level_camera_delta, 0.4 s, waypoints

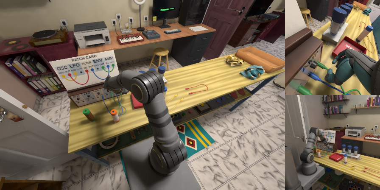R -156 600 513, -38 89 26, 90 29 33, 10, tips 14 24 91, 14 56 91, 5 36 61. Base. Camera 669, 0 77 64, 100 0 0

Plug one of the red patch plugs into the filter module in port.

R518485503498496501503t500498500i500501500m500500500 B500500500
